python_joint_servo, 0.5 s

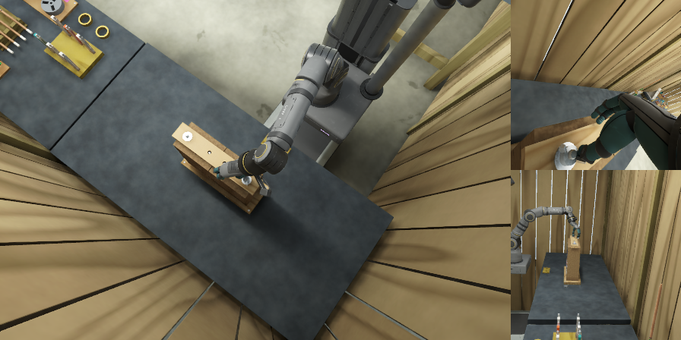R joints 8 22 21 66 -41 79 68, 564 -28 330, 0 0 -100, 58 -81 0, 45, tips 9 9 104, 18 67 106, 3 66 106. Torso joints 495. Base. Camera 662 126 1296, -16 -11 -98, -60 80 0
arm.servo_j([0.136, 0.387, 0.364, 1.145, -0.724, 1.370, 1.184])
arm.gripper.move(0.045)
arm.move_thumb(0.009, 0.009, 0.104)
arm.move_index(0.018, 0.067, 0.106)
arm.move_middle(0.003, 0.066, 0.106)
torso.move(0.495)
base.move(0.000, 0.000, 0.000)

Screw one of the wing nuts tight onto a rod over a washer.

arm.servo_j([0.175, 0.411, 0.394, 0.989, -0.665, 1.413, 0.954])
arm.gripper.move(0.051)
arm.move_thumb(0.005, 0.004, 0.103)
arm.move_middle(0.003, 0.067, 0.105)
